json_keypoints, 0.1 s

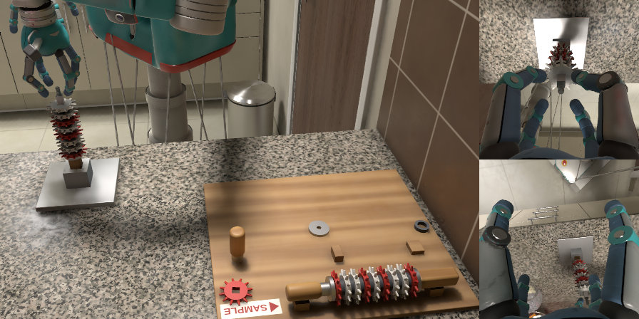R 350 60 1178, 0 0 -100, 0 100 0, 126, tips 0 -73 123, 72 0 123, 0 72 123, -72 0 123. L 447 274 1130, -3 0 -100, 99 10 -3, 45, tips 0 29 124, 29 0 124, 0 -29 124, -29 0 123. Base. Camera 801 1115 1568, -57 -57 -59, -70 71 0
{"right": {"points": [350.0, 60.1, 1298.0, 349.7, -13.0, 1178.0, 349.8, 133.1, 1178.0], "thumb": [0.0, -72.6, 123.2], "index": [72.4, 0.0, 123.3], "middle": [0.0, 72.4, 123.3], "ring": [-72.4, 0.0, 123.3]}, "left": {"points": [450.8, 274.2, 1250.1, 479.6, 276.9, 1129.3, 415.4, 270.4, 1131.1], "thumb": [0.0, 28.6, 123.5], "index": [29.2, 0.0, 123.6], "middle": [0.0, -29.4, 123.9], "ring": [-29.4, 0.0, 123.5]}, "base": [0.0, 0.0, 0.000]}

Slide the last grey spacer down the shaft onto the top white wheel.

{"right": {"points": [349.6, 60.2, 1298.0, 349.5, -12.8, 1178.0, 349.5, 133.3, 1178.1]}, "left": {"points": [436.8, 298.6, 1277.2, 453.0, 301.1, 1156.6, 412.5, 296.6, 1158.0], "thumb": [0.0, 15.4, 123.0], "index": [16.0, 0.0, 123.1], "middle": [0.0, -15.5, 123.4], "ring": [-16.5, 0.0, 123.0]}, "base": [0.1, 0.1, 0.000]}
